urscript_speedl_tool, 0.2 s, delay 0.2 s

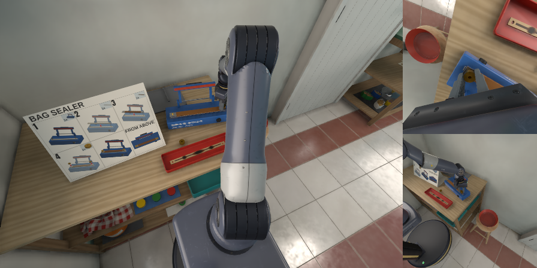R 107 628 621, 0 100 0, -51 1 -86, 25. Base. Head -22 54. Camera 724, 0 81 58, 100 0 0

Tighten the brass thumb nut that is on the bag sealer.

speedl(in_tool([0.000, 0.000, 0.000, -0.01, 0.01, 2.06]), a=5)
rq_move(254)
set_base([0.000, 0.000, 0.00])
set_head([0.00, 0.00])
